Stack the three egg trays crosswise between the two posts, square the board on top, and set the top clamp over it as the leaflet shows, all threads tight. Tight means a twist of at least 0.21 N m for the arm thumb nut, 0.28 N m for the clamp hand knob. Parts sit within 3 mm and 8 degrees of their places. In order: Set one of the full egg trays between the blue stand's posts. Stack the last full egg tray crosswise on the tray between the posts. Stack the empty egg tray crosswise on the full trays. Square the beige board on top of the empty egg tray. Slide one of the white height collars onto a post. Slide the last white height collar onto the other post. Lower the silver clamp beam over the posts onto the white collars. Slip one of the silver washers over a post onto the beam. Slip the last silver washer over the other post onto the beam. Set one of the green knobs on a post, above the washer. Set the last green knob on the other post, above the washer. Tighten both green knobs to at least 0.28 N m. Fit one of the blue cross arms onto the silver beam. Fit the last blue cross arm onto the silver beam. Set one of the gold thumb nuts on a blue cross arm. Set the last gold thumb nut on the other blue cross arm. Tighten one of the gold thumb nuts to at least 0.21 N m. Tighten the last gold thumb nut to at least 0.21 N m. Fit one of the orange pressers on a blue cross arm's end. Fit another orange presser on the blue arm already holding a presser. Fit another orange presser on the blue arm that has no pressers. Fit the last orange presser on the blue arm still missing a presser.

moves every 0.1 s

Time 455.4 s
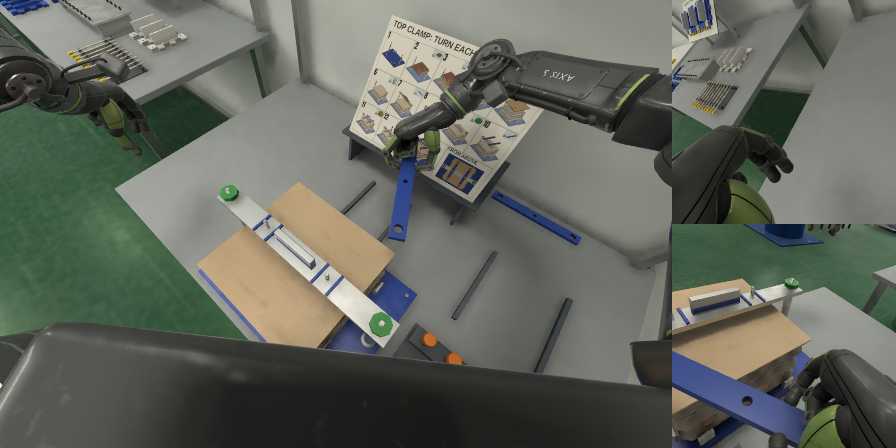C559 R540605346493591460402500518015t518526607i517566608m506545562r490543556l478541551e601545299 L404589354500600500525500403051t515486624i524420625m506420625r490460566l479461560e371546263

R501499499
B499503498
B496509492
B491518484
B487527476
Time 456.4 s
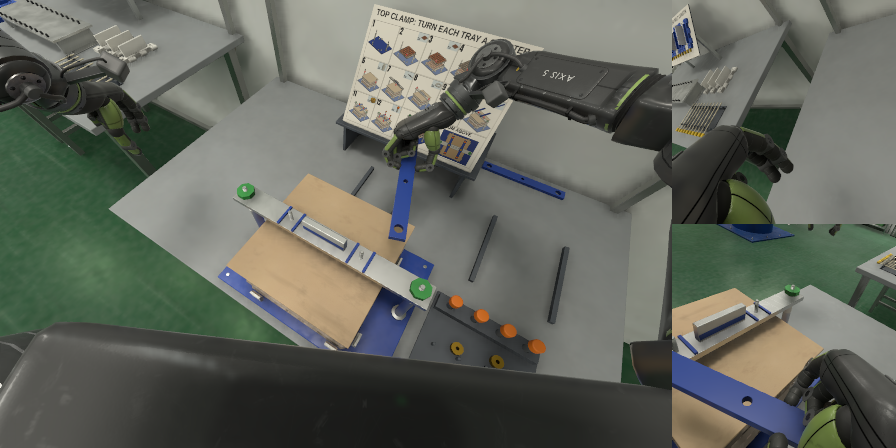C559 R540605346493591460402500518015t518526607i517566608m506545562r490543556l478541551e602545302 L404589354500600500525500403051t515486624i524420625m506420625r490460566l479461560e373546262

B475559449
B474560448
B474559448
B474559449
B476556452
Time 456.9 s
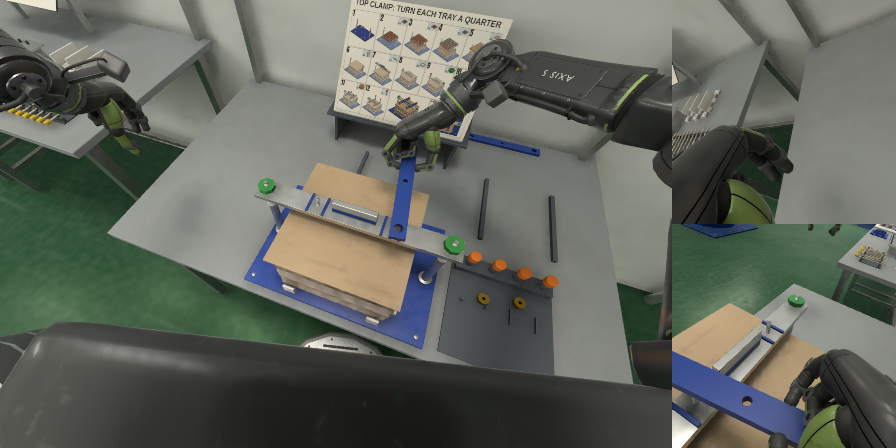C559 R540605346493591460402500518015t518526607i517566608m506545562r490543556l478541551e603545303 L404589354500600500525500403051t515486624i524420625m506420625r490460566l479461560e374546263

B478552455
B479547459
B481541464
B485534471
B489526478
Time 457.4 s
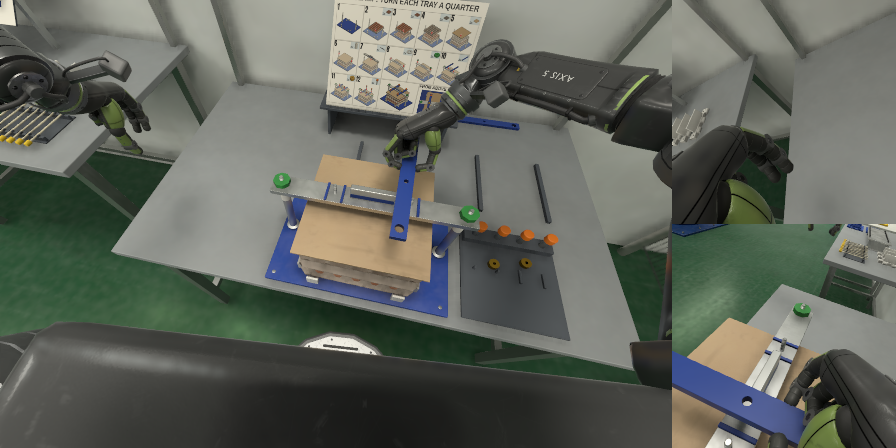C559 R540605346493591460402500518015t518526607i517566608m506545562r490543556l478541551e603545301 L405589354500600500525500403051t515486624i524420625m506420625r490460566l479461560e373546264

B492517485
B496508492
hold
hold
hold
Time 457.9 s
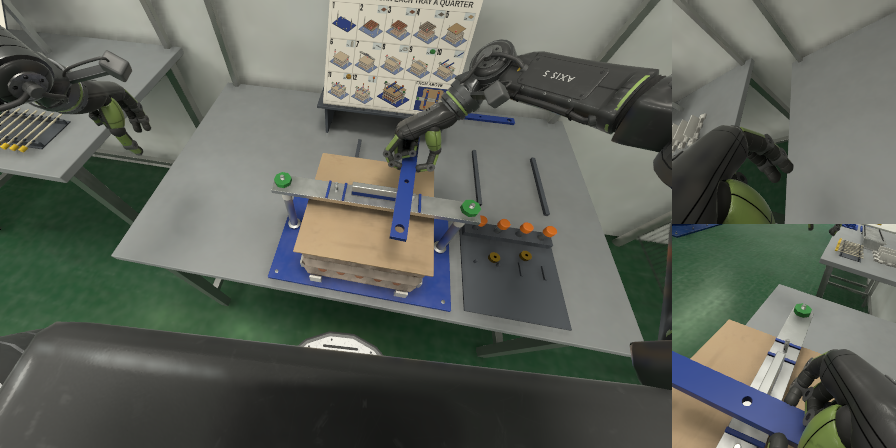C559 R540606346493591460402500518015t518526607i517566608m506545562r490543556l478541551e600545299 L404589354500600500525500403051t515486624i524420625m506420625r490460566l479461560e371545264

Rt498511494
hold
hold
hold
hold
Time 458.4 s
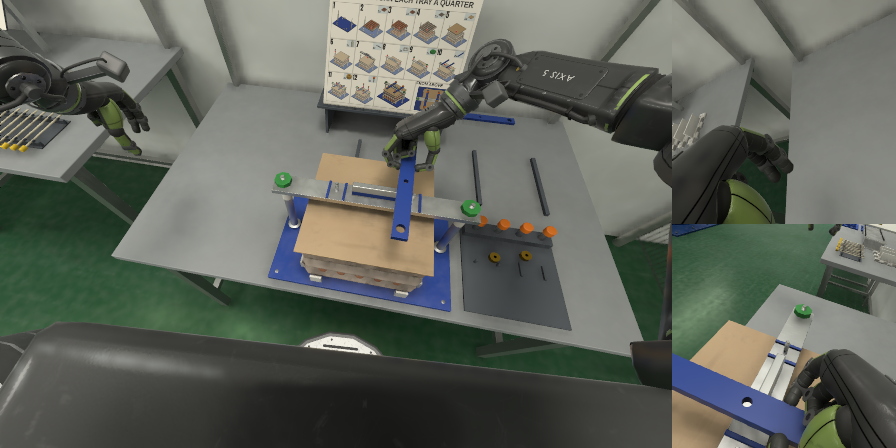C559 R540605346493591460402500518015t517526607i517566608m506545562r490543556l478541551e601545299 L404589354500600500525500403051t515486624i524420625m506420625r490460566l479461560e371546263

hold
R500499499
R493499500
R484499502
R472500504
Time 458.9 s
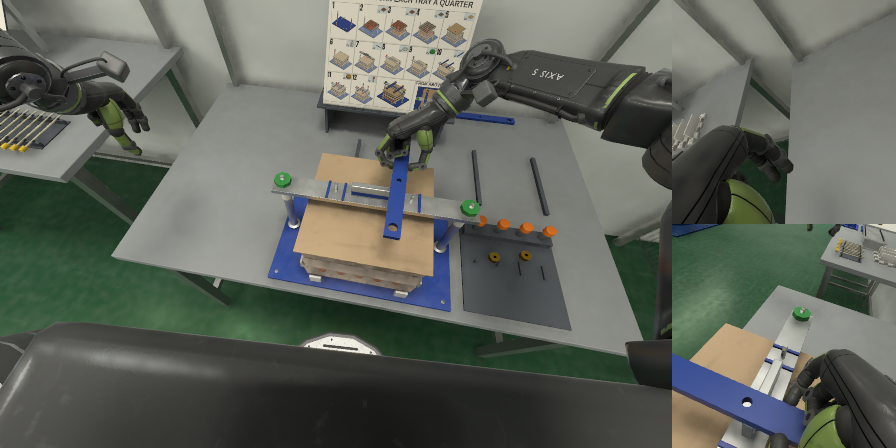C559 R535606347493591460402500518015t517526607i517566608m506545562r490543556l478541551e598545301 L404589354500600500525500403051t515486624i524420625m506420625r490460566l479461560e371546263

R460502507
R450503509
R444503510
R447502509
R455502507
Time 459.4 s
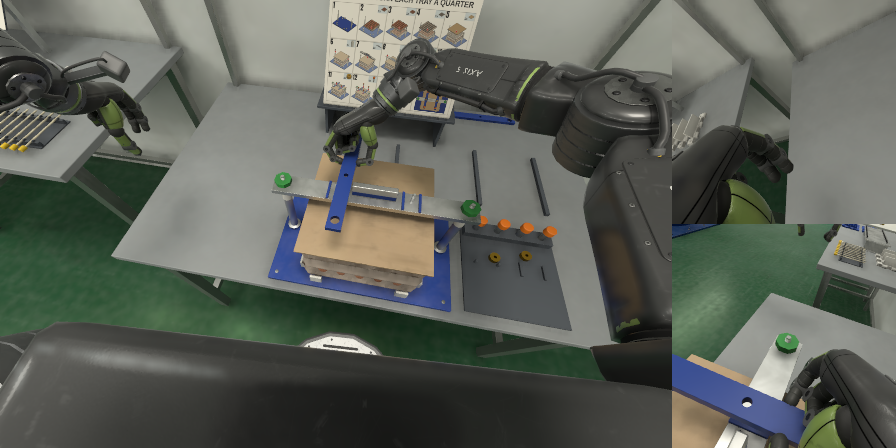C559 R508608352493591459402501518015t517526607i517566608m506545562r490543556l478541551e579548309 L404589353500600500525500403051t515486624i524420625m506420625r490460566l479461560e371546263

R468501505
R480500503
R492499501
hold
hold
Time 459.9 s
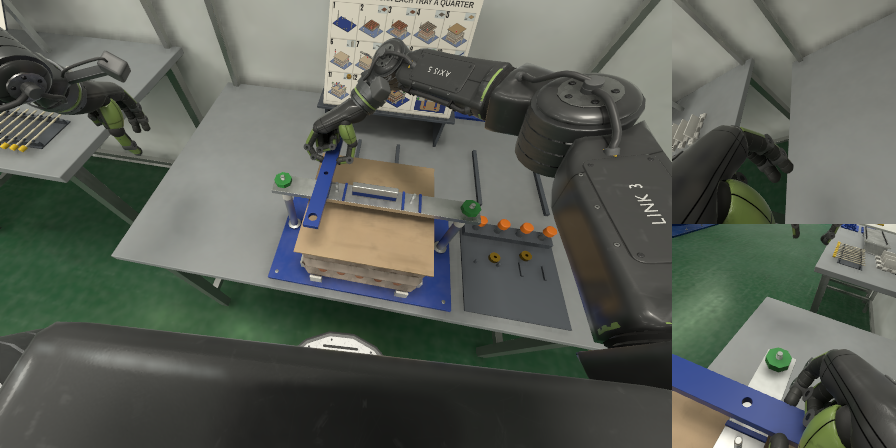C559 R500609354493591460402500518015t517526607i517566608m506545562r490543556l478541551e569550311 L404589353500600500525500403051t515486624i524420625m506420625r490460566l479461560e371546263

R501499498500501500500
hold
R501498499
hold
R504500499500499501500
R508503499
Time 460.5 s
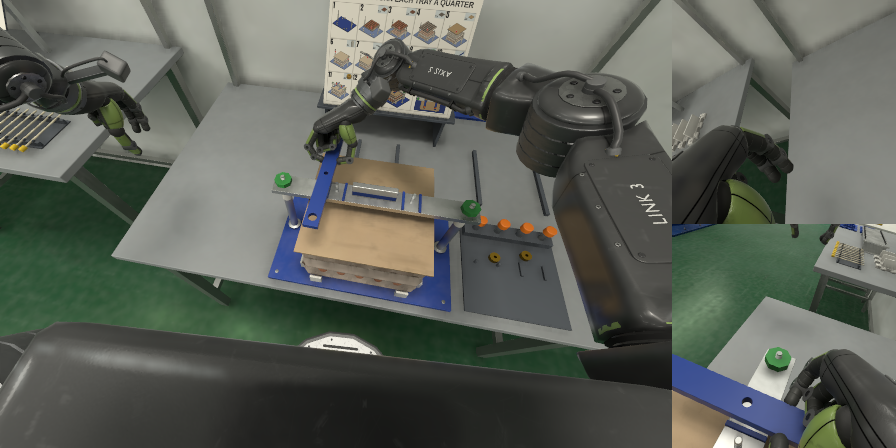C559 R500609354493591460402500518015t517526607i517566608m506545562r490543556l478541551e569550311 L404589354500600500525500403051t515486624i524420625m506420625r490460566l479461560e371546263

R511506499499499501500
R513507499499498501500
R511506499
R509504499500499501500
R504503498
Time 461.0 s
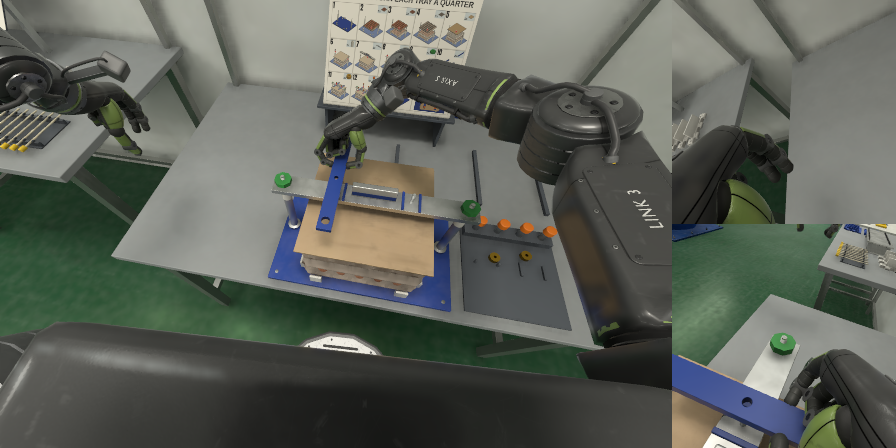C559 R505613354492591459401499516015t517526607i517566608m506545562r490543556l478541551e571553311 L404589353500600500525500403051t515486624i524420625m506420625r490460566l479461560e371546263

R501503498
R499502498
R499502498
R500503498
R501504498
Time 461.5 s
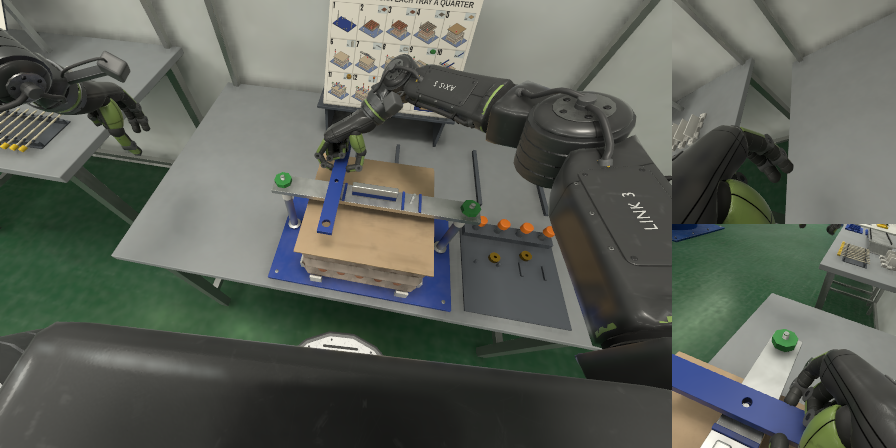C559 R505615354492591459401498516015t517526607i517566608m506545562r490543556l478541551e571554311 L404589354500600500525500403051t515486624i524420625m506420625r490460566l479461560e371546263

hold
R501499499
hold
hold
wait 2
R501503499500500503500i502488495
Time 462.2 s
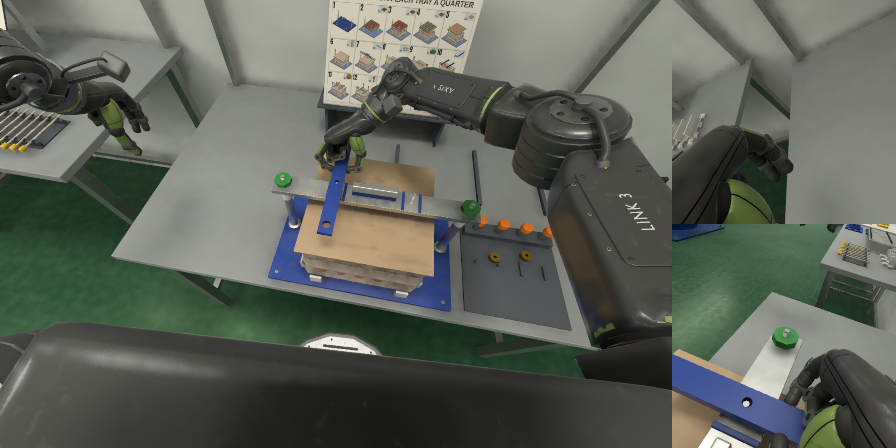C559 R505616354492591459401498516015t517526607i517566608m506545562r490543556l478541551e570555311 L404589354500600500525500403051t515486624i524420625m506420625r490460566l479461560e371546263

R501508499501500506500
R502509498501500506500
R502507498500500504500
R502505498
R501503498499500498500
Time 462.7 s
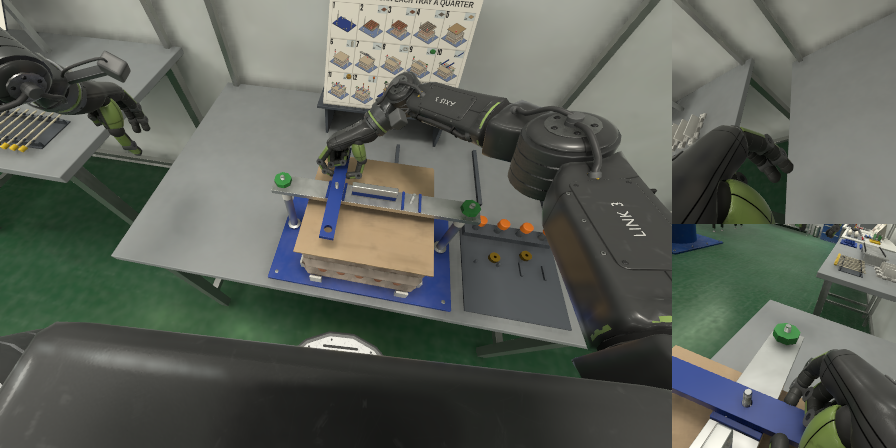C559 R505621354485590460402491516015t516526607i517566609m506545562r490543556l478541551e571560310 L404589354500600500525500403051t515486624i524420625m506420625r490460566l479461560e371546263

R500501499499500495500
R500501499499500493500
hold
R501499499500500498500
hold
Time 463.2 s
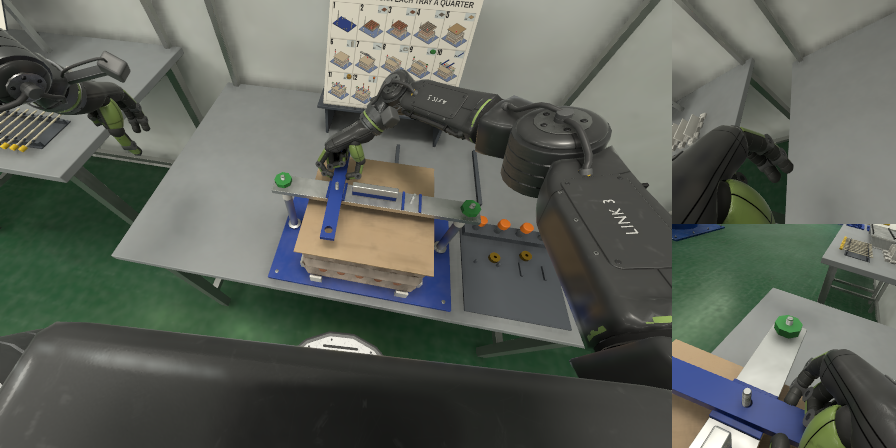C559 R505622354492591459401499516015t516526607i517566609m506545562r490543556l478541551e568559311 L404589354500600500525500403051t515486624i524420625m506420625r490460566l479461560e371546263

hold
Rt500506497i501494497
R501498498t499500500i500499500
Rt500498500i500502500
Rt499495501i499504500
Rt499491500i499511499m500499503r500499502l500499501
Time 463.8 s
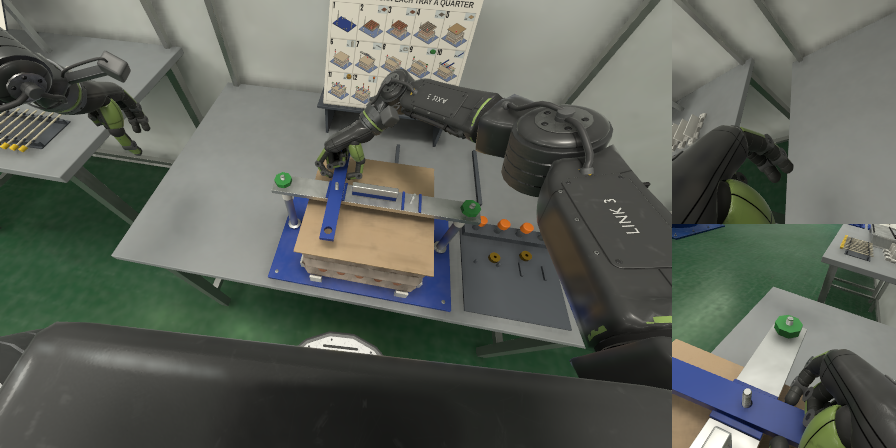C559 R505622354493591459401499516020t516523607i517570609m506545563r490543556l478541551e569558311 L404589354500600500525500403051t515486624i524420625m506420625r490460566l479461560e371546263

Rt499491500m500499507r500497504l501498505
Rt500496499i499506499m500499508r500498507l500499504
R499498495503501499500i500500499m500499507r500499505l500499503
R496497486508502498500t501501499m500500505r500500502l500499504
R495496483510503499500i500499500r500500502l501499504
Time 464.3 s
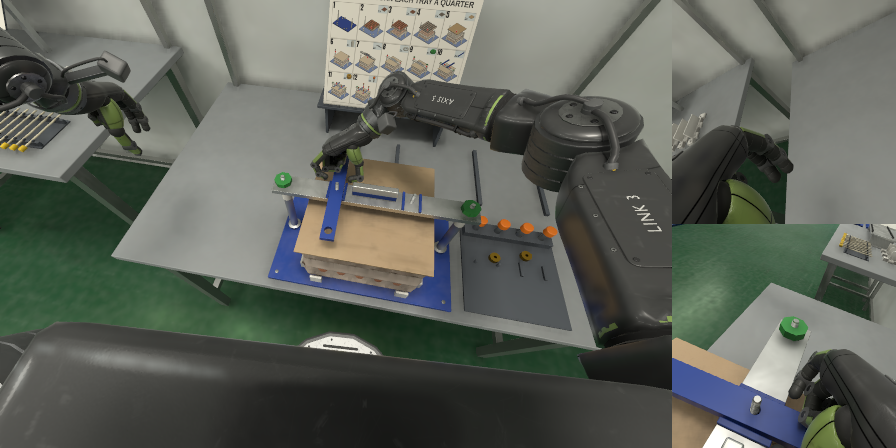C559 R504621351494594466402500518028t516517606i516576607m506543573r490540562l478539557e574555310 L404589353500600500525500403051t515486624i524420625m506420625r490460566l479461560e371546263

R494496489r500500502l501500504
R493499496m500500501r500500502
R493499500500500500500r500500502
R496499500r500500502
hold
R500499499
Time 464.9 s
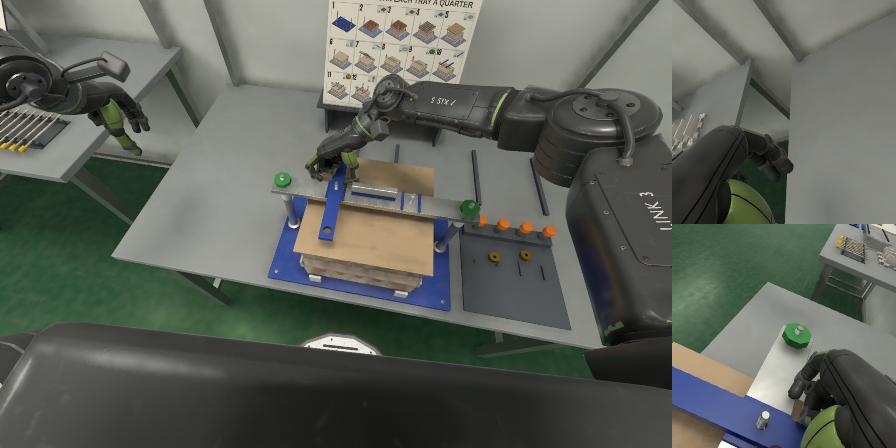C559 R501621350494595468402500519029t517516607i516576608m506544574r490540566l479539560e575553310 L404589354500600500525500403051t515486624i524420625m506420625r490460566l479461560e371546263

R504499498t499502499
R507499497
hold
hold
hold
